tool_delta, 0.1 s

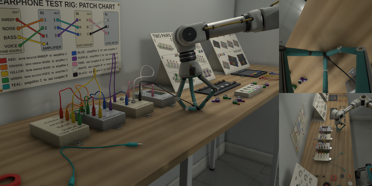R 215 335 983, 19 97 -12, -81 23 53, 10, tips 0 -15 164, 9 4 166, -8 4 166. Base. Camera 318, 0 25 97, 100 0 0

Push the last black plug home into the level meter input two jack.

R500503474495499506490t500506498i489494493m510495495 B500500500
